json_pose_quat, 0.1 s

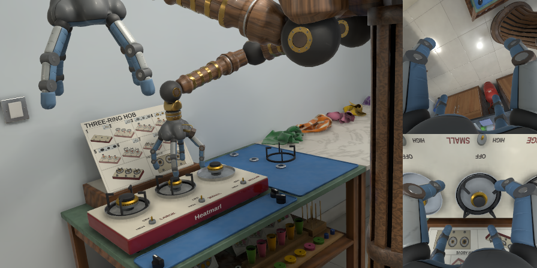R 690 -48 169, 1 0 -100, 90 43 0, 155, tips 0 -87 179, 87 -1 179, 0 88 179, -88 0 179. L 359 627 579, 0 0 -100, 0 -100 0, 195, tips 0 110 179, 110 0 179, 0 -110 179, -110 0 179. Base. Camera -171 1145 661, 51 -82 -25, -86 -51 -10
{"right": {"position": [0.690, -0.048, 0.169], "rotation": [0.003, 0.535, 0.845, 0.000], "gripper": 0.155, "thumb": [0.000, -0.087, 0.179], "index": [0.087, -0.001, 0.179], "middle": [0.000, 0.088, 0.179], "ring": [-0.088, 0.000, 0.179]}, "left": {"position": [0.359, 0.627, 0.579], "rotation": [0.002, 1.000, -0.001, 0.000], "gripper": 0.195, "thumb": [0.000, 0.110, 0.179], "index": [0.110, 0.000, 0.179], "middle": [0.000, -0.110, 0.179], "ring": [-0.110, 0.000, 0.179]}, "base": [0.000, 0.000, 0.000]}

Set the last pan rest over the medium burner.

{"right": {"position": [0.676, -0.096, 0.176], "rotation": [0.000, 0.536, 0.844, -0.002], "middle": [0.000, 0.088, 0.180], "ring": [-0.087, 0.000, 0.178]}, "left": {"position": [0.359, 0.626, 0.580], "rotation": [0.000, 1.000, -0.001, 0.000]}}
